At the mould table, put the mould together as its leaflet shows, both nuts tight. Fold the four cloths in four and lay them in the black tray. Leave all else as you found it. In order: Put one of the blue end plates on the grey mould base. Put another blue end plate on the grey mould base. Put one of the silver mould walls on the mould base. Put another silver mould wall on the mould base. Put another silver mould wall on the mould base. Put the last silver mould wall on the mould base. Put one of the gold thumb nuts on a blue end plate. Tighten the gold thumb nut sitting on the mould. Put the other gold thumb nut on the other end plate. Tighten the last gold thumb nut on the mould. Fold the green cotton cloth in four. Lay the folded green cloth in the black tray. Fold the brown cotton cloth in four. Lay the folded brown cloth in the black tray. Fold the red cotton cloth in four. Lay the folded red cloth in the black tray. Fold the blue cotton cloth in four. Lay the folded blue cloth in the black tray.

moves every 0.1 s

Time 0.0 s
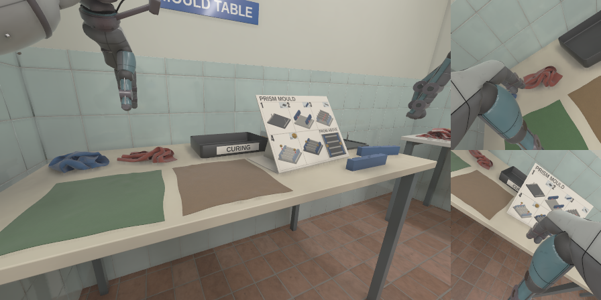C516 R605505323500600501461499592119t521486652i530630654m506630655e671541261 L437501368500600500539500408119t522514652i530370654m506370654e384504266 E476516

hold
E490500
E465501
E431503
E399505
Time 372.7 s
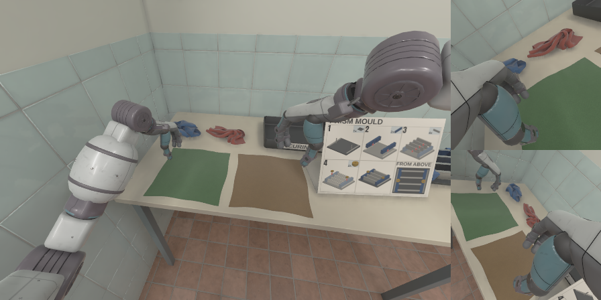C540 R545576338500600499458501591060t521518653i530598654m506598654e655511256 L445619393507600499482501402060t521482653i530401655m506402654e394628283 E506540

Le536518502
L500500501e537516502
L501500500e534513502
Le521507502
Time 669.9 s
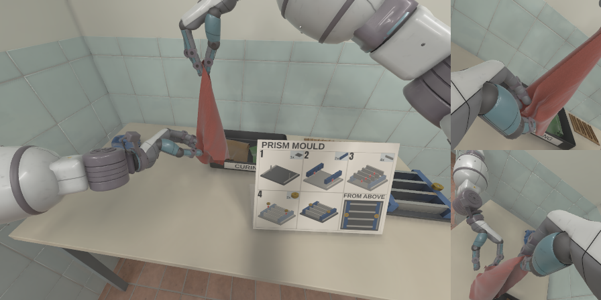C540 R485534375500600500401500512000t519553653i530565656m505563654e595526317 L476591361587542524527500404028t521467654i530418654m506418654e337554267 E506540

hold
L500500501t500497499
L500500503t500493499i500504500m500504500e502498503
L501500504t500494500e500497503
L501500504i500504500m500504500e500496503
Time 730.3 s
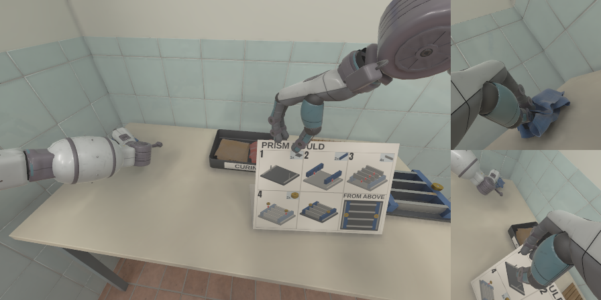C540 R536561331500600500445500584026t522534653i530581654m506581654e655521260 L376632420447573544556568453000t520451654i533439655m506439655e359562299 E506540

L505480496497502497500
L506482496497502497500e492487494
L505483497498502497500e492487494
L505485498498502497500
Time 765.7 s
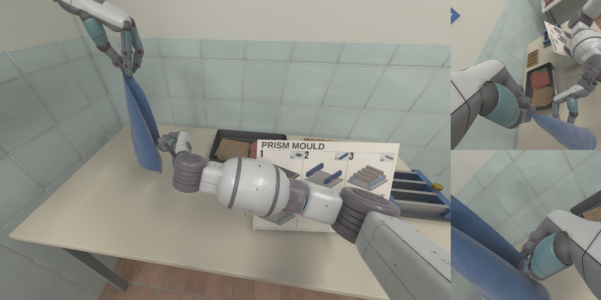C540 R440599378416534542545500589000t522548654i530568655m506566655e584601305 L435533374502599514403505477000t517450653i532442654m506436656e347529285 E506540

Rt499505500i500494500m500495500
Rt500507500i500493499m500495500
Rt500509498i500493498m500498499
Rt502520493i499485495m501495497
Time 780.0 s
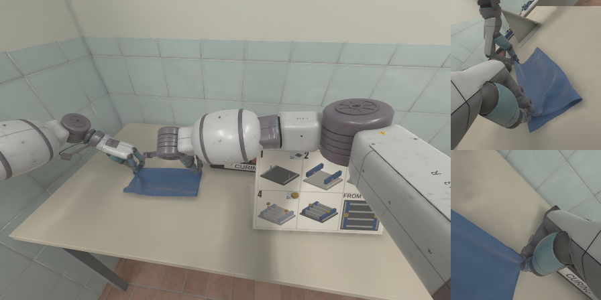C540 R468634377517598498511501599000t518552654i529563655m506562655e566553325 L406635382519597516402518511000t517450653i532442654m506436656e342561276 E506540

hold
hold
L499499500
R502500501
R502502502 L499501502
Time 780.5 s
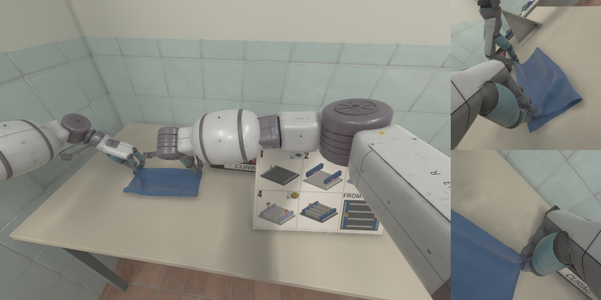C540 R468634377517598498511500599000t518552654i529563655m506562655e566553325 L406635382520597516402518511000t517450653i532442654m506436656e342561276 E506540

R502504503 L499503503
R502506504 L499505504
R502506505 L499506505e503499506
R503506505 L499506505
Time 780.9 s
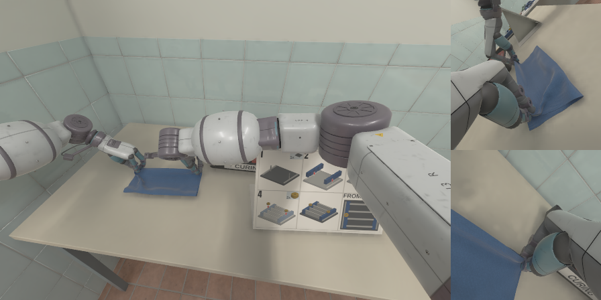C540 R468636379517598498511500599000t518552654i529563655m506562655e566554325 L406637383520597516402518511000t517450653i532442654m506436656e343562278 E506540

R503505505 L498504504
R502504504 L498503503
R501504503e499499500 L498502502
L498502501
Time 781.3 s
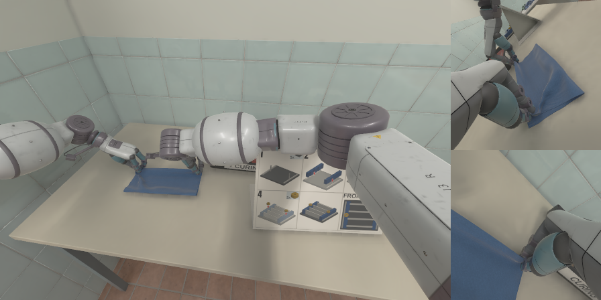C540 R468638380517598498511500599000t518552654i529563655m506562655e565555325 L406638384520597516402518511000t517450653i532442654m506436656e344562279 E506540

R502501501
hold
hold
hold
R502500501t506526490i500482493m500492496 L497499501t507475490i497512494m501510494
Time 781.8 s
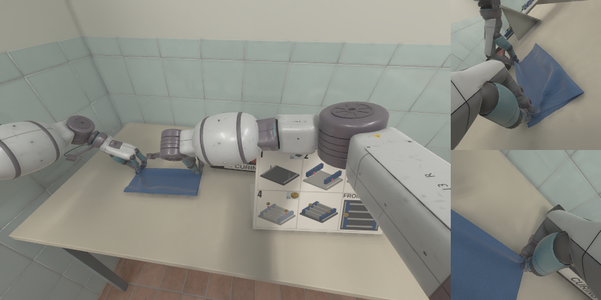C540 R468638381517599498511500599000t518552654i529563655m506562655e565554325 L406639385520597516402518511000t517450653i532442654m506436656e344562279 E506540

R502499501t505509496i500498499m500503498 L496498501t506491496i498499499m500499497
R502499502t503490499i499512500m500515500 L495498501t505509499i498485501m500484500
Rt501485499i497513499m500513499 L495498501t504516501i499480502m500485500
R501499501t503482500i498518498m500516501 L496498501t505519501i498482501m501486499
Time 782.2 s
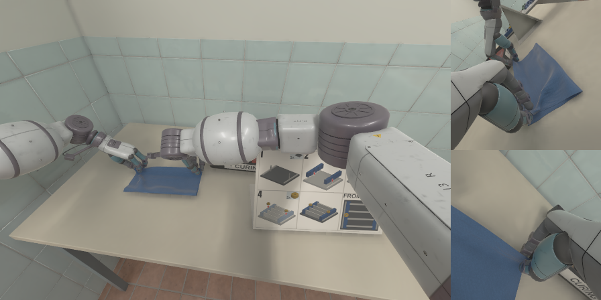C540 R469638381517598498511500599007t521545653i530570655m506574654e565554325 L404638385519597516402518511009t521456652i531428655m506423656e344562279 E506540

R500499501t500488500i499512499m500508500 L497498501t501512501i499488500m500494499
Rt500496500i499506500 Lt500503500i499497499m500499499
hold
hold
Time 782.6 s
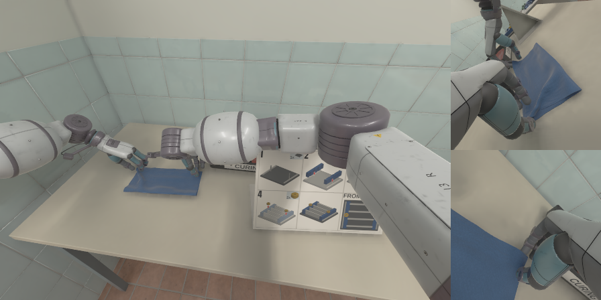C540 R469638381517598498511500599027t522534653i529581654m506581654e565554325 L404638385519597516402518511027t521466653i529418655m506419655e344562279 E506540

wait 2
R500495502 L498495501
R500490503 L495490502
R501484505 L493484503
R501482504 L493483502
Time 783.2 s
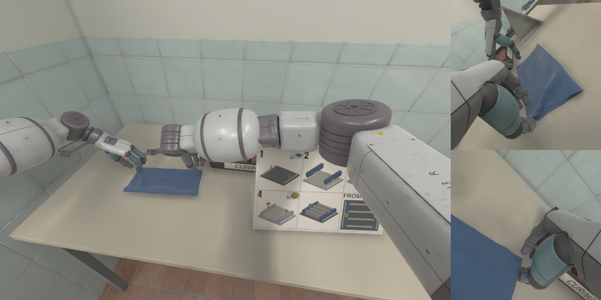C540 R469635382517598498511500599027t522534653i529581654m506581654e566553325 L402634386519597516402518511027t521465653i529418655m506419655e344561279 E506540

R501480504e502486501 L495480502
R500480502 L497480501
R500481501 L499481500
R500483500 L500484500
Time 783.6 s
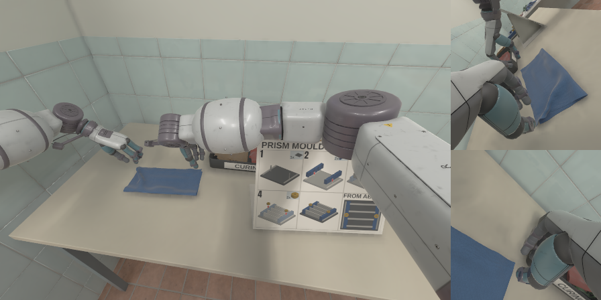C540 R469627383517598498511500599027t522534653i529581654m506581654e566548325 L401626386519597516402518511027t521465653i529418655m506419655e343559278 E506540

R500486500 L501487500
R500490500 L501490500
L500495500
R500499500
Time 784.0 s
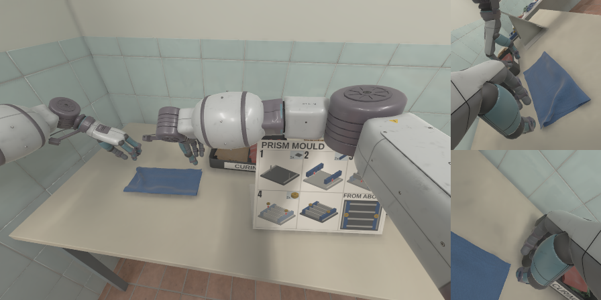C540 R469622383517598498511500599027t522534653i529581654m506581654e567546325 L401622386519597516402518511027t521465653i529418655m506419655e342558278 E506540

hold
hold
Lt500501500i500498500m500501499
Lt500511502i499486503m500510493
Lt500528502i496469502m501525471
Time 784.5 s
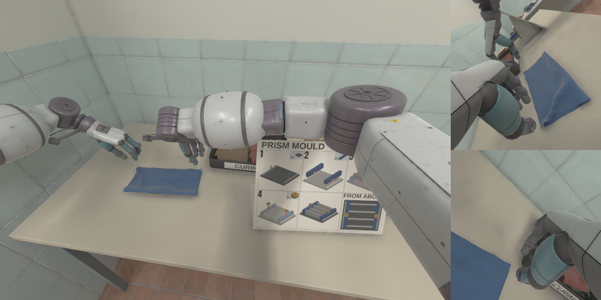C540 R469622383517598498511500599027t522534653i529581654m506581654e567546325 L401622386519597516402518511033t521471654i529410657m506425650e342558278 E506540

Lt500537500i494463499m502526451
Lt500536497i493467495m502515454
Lt500524497i497481496m501501471
Li498491498m501499486
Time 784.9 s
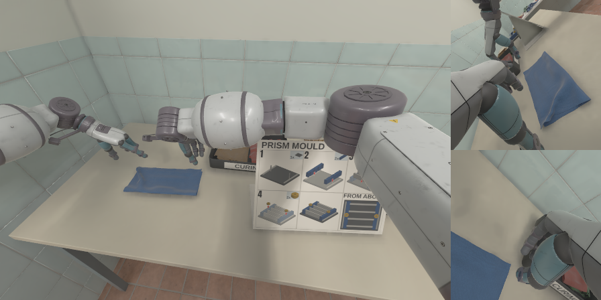C540 R469622383517598498511500599027t522534653i529581654m506581654e567546325 L401622386519597516402518511083t521512652i522371653m508445598e343558278 E506540

Lt500504499
hold
R502496496500500501500t500496500i500504500m500504500 L502499500t500494502i499502501
R506491489501499502500t500492500i500508500m500508500 L507499499499500501500t500491501i499505501e501497503
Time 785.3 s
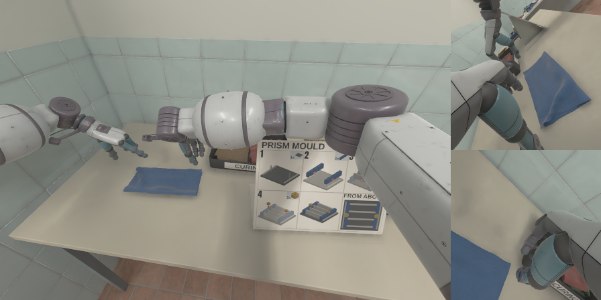C540 R470621382517599498511500599030t522533653i529583654m506583654e568546325 L401622386519597516402518511081t521511653i522373654m508446593e343558278 E506540

R512483482501497504500t500489500i500511500m500511500e526489496 L512498497498500502500t500488501i499508501e501495503
R516478475500496505500t500488500i500511500m500511500e534487494 L517497496498500502500t500489500i500509501
R520473470500496506500t500488500i500511500m500511500e540487491 L519497496498500503500t500490500i500510500
R520472466499495506500t500489500i500511500m500511500e543489489 L521497496498500503500t500490500i500510500
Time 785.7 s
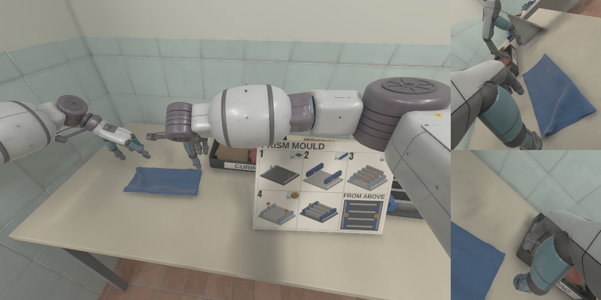C540 R476613372510600500506499600058t521519653i530597654m506597654e580542323 L408621385516598513402514510060t521496654i521386655m508446593e343556279 E506540

R521470466499495507500e545488486 L521497496498500503500t500489500i500510500
R522471466499495507500t500496500e543489485 L522498494497499502500t500489500i500510500
R523471466499494506500e542488483 L525498494497499503500t500490500i500511500
R525475465499493504500e540490482 L530501492497500503500t500491500i500511500
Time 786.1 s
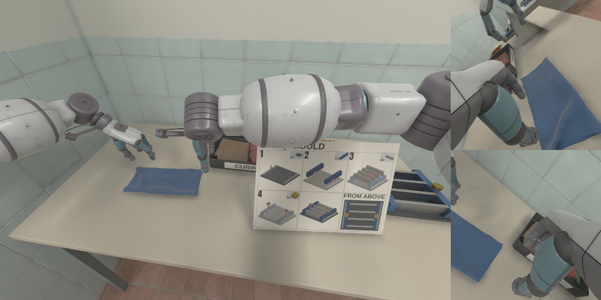C540 R484601358501600501498499600070t521513653i530603654m506603654e598537317 L417621382511599509401510509041t521484654i521399655m508446593e344555281 E506540

R528476466499493502500e540490480 L537502491497500504500t500491500i500511500
R530480466499492501500e539490478 L542505490496500504500t500491500i500506500
R531481466499492500500e540489476 L545507489496500504500t500498500i500505500
R532481467499491500500e540488473 L545507488496500504500t500498500i500504500
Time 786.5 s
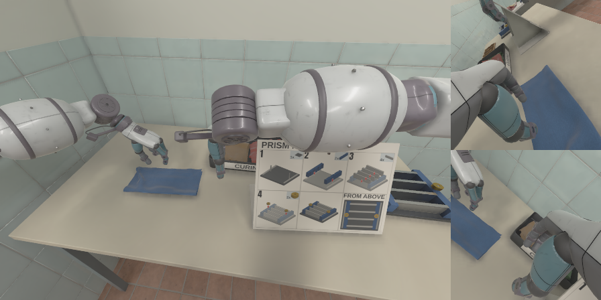C540 R496593345500600502487498599070t521513653i530603654m506603654e614533308 L433623377505600504400505509029t521476654i522407655m508446593e348555286 E506540

R532480468498491500500 L544507488497500504500i500503500
R533479470498491500500 L541508489497500504500t501492499i501508499m500500497
R534476477499491500500 L536509491497500503500t500498500i500502500m500500499
R536473486499489499500e541488461 L529510494t500499500e511502513
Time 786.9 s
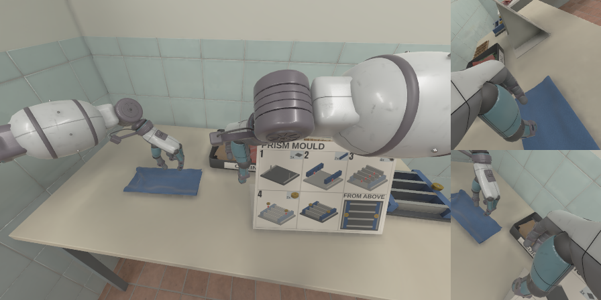C540 R509584334500600501474499597070t521513653i530603654m506603654e630529295 L449626373500600500400500508022t522472653i522412655m509446591e353557293 E506540

R537470493499488500500e540489457 L522512495m500500502
R537468496499487500500e539491455 L518514496500500500500i500499500
R536469497499487500500e535493456 L517514496
R535470498499488500500 L516512497
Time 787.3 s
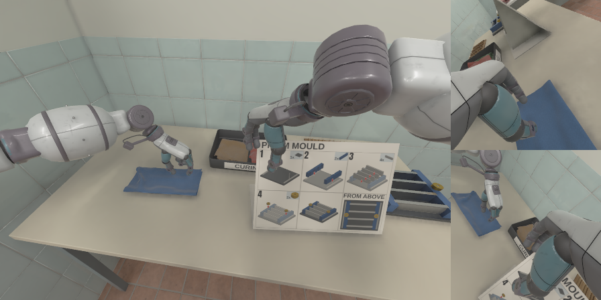C540 R524572332500600501457499590070t521513653i530603654m506603654e645525278 L456631372500600500400500508024t521473653i522411655m509446593e356558297 E506540

R532474499499490500500 L514511497
R527477499499491500500 L512510497
R522481499500493500500 L509508498
R517485499500494500500 L507506499
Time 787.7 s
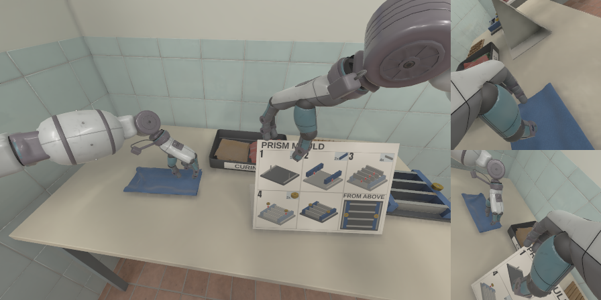C540 R534563331500600501447499585070t521513653i530603654m506603654e654525265 L461635371500600500400500508024t521473653i522411655m509446593e358560298 E506540

R511491499 L505504499
R505496500499498500500
L501501500
hold
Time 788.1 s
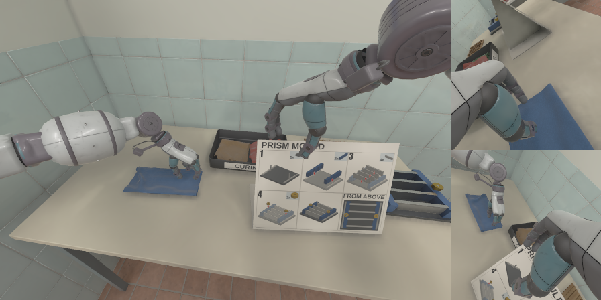C540 R536561331500600500445500583070t521513653i530603654m506603654e655525262 L462636370500600500400500508024t521473653i522411655m509446593e359561299 E506540

hold
L500503500
L500506500
L500509500
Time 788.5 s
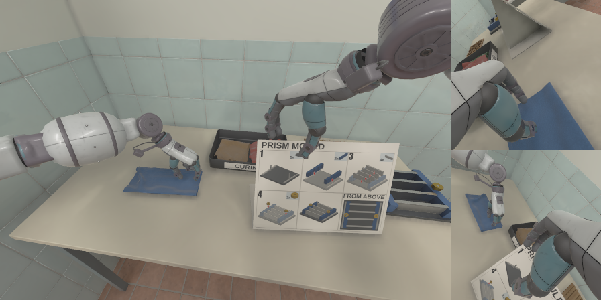C540 R536561331500600500445500583070t521513653i530603654m506603654e655525262 L462637371500600500400500508024t521473653i522411655m509446593e359561299 E506540

L500509500
L500509500
L500508500
L500506500
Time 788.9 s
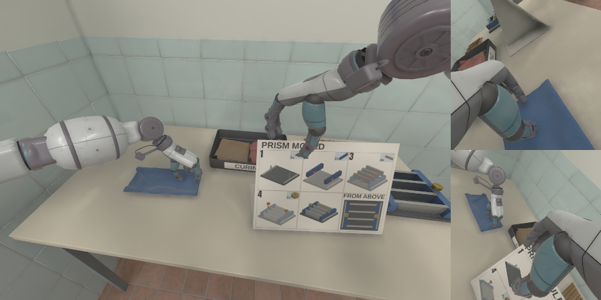C540 R536561331500600500445500583070t521513653i530603654m506603654e655525262 L462641370500600500400500508024t521473653i522411655m509446593e360563299 E506540

L500505499
hold
hold
R500500501 L499504500
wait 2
Lt500496500i500503500
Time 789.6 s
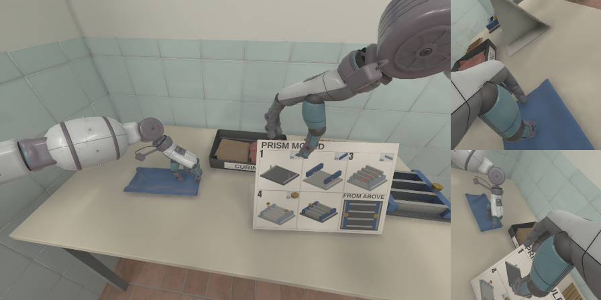C540 R536561331500600500445500583070t521513653i530603654m506603654e655525262 L462641371500600500400500508024t521473653i522411655m509446593e360564299 E506540

Lt500494500i500505500
hold
Lt500495500i501505500
Lt500495500i501505500
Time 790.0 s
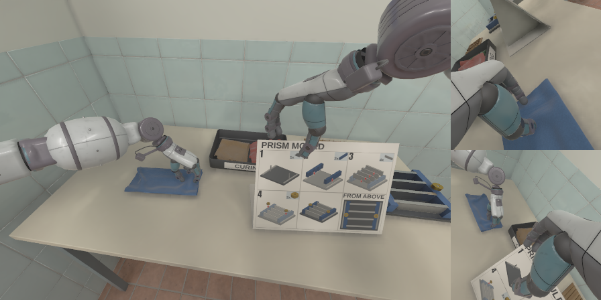C540 R536561331500600500445500583070t521513653i530603654m506603654e655525262 L462641371500600500400500508018t521468654i522414655m509446593e360564299 E506540

Lt500495500i501505500
Lt500495500i500505500
Lt500495500i500506500
Lt500494500i500506500
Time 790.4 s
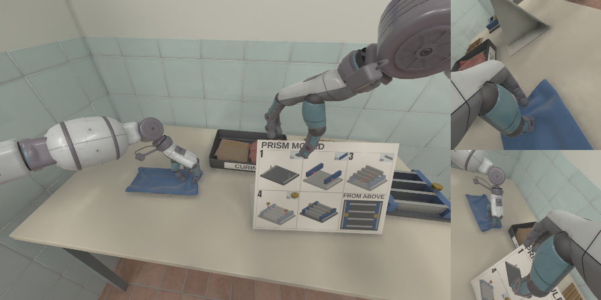C540 R536561331500600500445500583070t521513653i530603654m506603654e655525262 L462641371500600500400500508011t521464654i523419655m509446593e360564299 E506540

Lt500494500i501506500
Lt500494500i501507500
Lt500493499i500504499
Lt500493499i500501499
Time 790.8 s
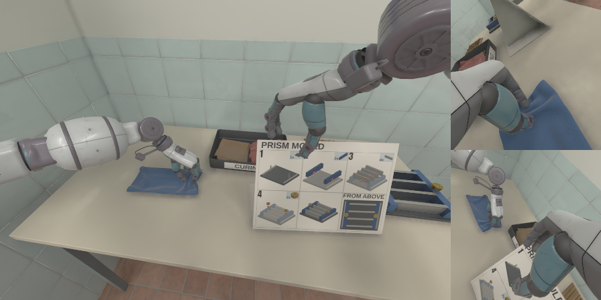C540 R536561331500600500445500583070t521513653i530603654m506603654e655525262 L462641371500600500400500508003t521458654i524424655m509446593e360564299 E506540

Lt500493499
Lt501490497i501511497m500500498
Lt502483494i503521494m500501496
Lt503477490i505528490
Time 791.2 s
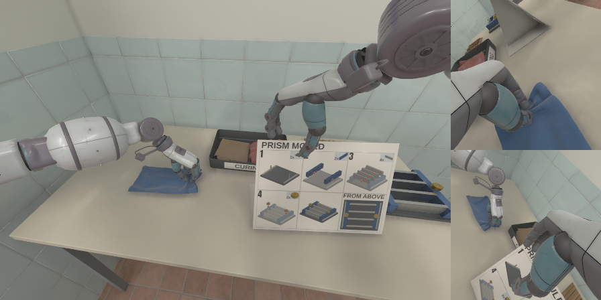C540 R536561331500600500445500583070t521513653i530603654m506603654e655525262 L462641371500600500400500508000t522451652i524429654m509446591e360564299 E506540

Lm500500496
Lt503477490m500500496
Li503523490m500500496
Lm500500496
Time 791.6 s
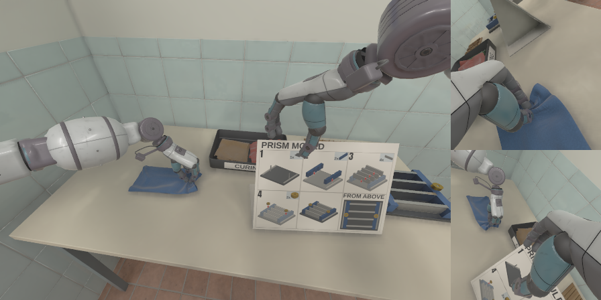C540 R536561331500600500445500583070t521513653i530603654m506603654e655525262 L462641371500600500400500508000t522451652i526430654m509446586e360564299 E506540

Lm500500496
Lm500500496
Lm500500496
Lm500499497
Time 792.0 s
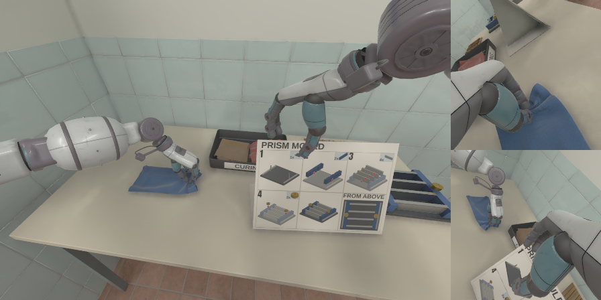C540 R536561331500600500445500583070t521513653i530603654m506603654e655525262 L462641371500600500400500508000t522451652i525430654m509446581e360564299 E506540

hold
Lm500498498
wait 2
L498499500
L497495500e498493500
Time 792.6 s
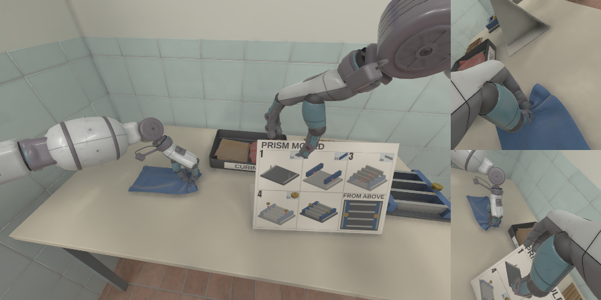C540 R536561331500600500445500583070t521513653i530603654m506603654e655525262 L462641370500600500400500508000t522451652i525430654m509444578e359563299 E506540

L496489500
L496485501
L496481500
L496480500
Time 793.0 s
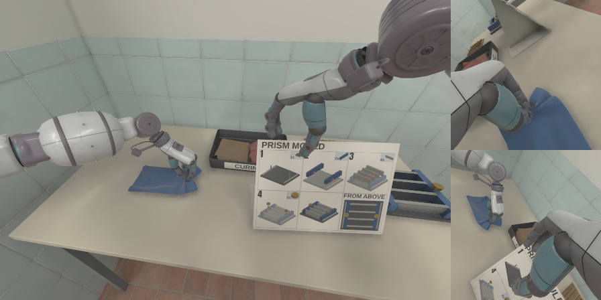C540 R536561331500600500445500583070t521513653i530603654m506603654e655525262 L460635370500600500400500508000t522451652i525431654m509444578e358560298 E506540

L496481500
L496483501
L496486500
L497488501
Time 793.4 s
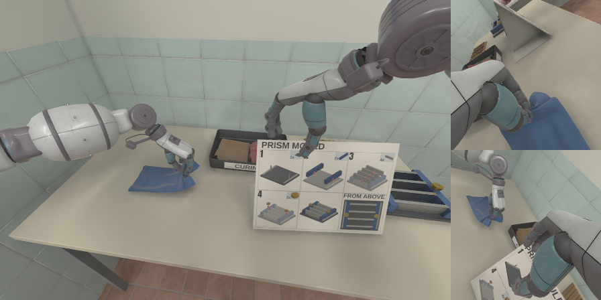C540 R536561331500600500445500583070t521513653i530603654m506603654e655525262 L459628370500600500400500508000t522451652i525431654m509444578e357558297 E506540

L498490500
L499492500
L499496500
hold
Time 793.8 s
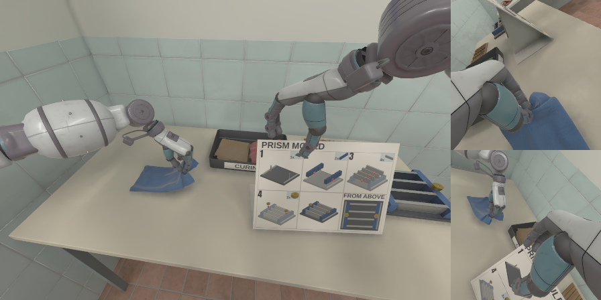C540 R536561331500600500445500583070t521513653i530603654m506603654e655525262 L458625370500600500400500508000t522451652i525431654m509444578e356557297 E506540

hold
L500500500
hold
L498496500
L495490501e497493498
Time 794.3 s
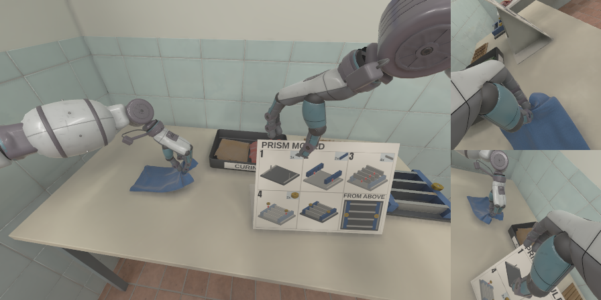C540 R536561331500600500445500583070t521513653i530603654m506603654e655525262 L457624370500600500400500508000t522451652i525431654m509444578e356557296 E506540

L491482502e496490497
L488476503e494489495
L485472503e494489494
L484470503
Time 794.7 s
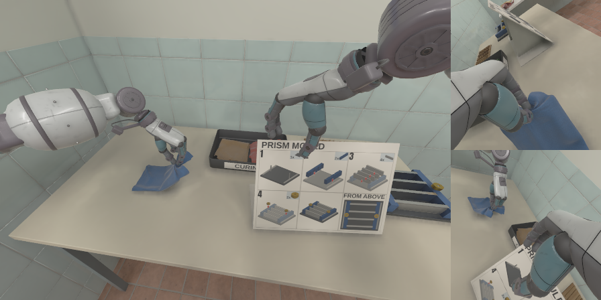C540 R536561331500600500445500583070t521513653i530603654m506603654e655526262 L452615372500600500400500508000t522451652i525431654m509444578e354553295 E506540

L484468504
L485468504
L487467505
L491467506500500500500e498487499
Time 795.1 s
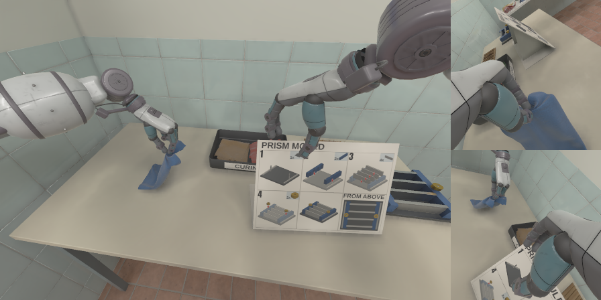C540 R536561331500600500445500583070t521513653i530603654m506603654e655525262 L447601373500600500400500508000t522451652i525431654m509444578e352549293 E506540

L496466509501500500500
L501467510502501500500
L505466511502501500500
L507467512502501500500
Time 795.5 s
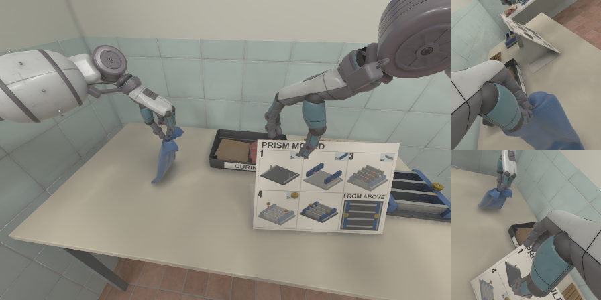C540 R536561331500600500445500583070t521513653i530603654m506603654e655525262 L447588377501600503400500509000t522451652i525431654m509444578e353544294 E506540

L509467513503500500500e509487511
L512470513503500500500e509486510
L515473512503501500500
L519478513
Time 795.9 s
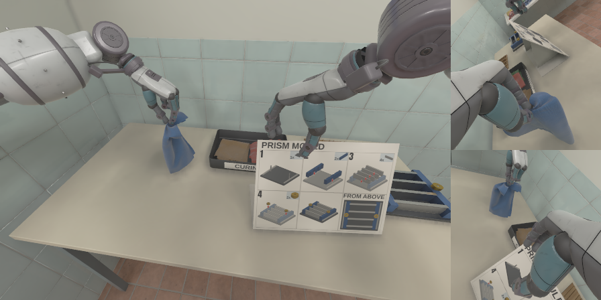C540 R536561331500600500445500583070t521513653i530603654m506603654e655525262 L452576383501600507401500510000t522450652i525431654m509444578e357540299 E506540

L524484514
L528489516
L531491516
L532493515e524493521
